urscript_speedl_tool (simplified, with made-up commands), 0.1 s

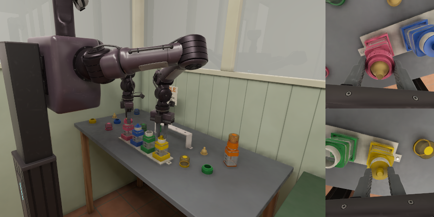R 10 388 881, 1 100 0, 88 -1 -47, 28. L -194 392 1101, 0 100 0, 31 0 -95, 49. Base. Camera 518, 1 27 96, 100 -4 0

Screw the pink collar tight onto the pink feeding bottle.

right: speedl(in_tool([0.000, 0.000, 0.000, 0.00, 0.00, 0.00]), a=5)
right: rq_move(188)
left: speedl(in_tool([0.000, 0.000, 0.000, 0.00, 0.00, 2.06]), a=5)
left: rq_move(160)
set_base([0.000, 0.000, 0.00])
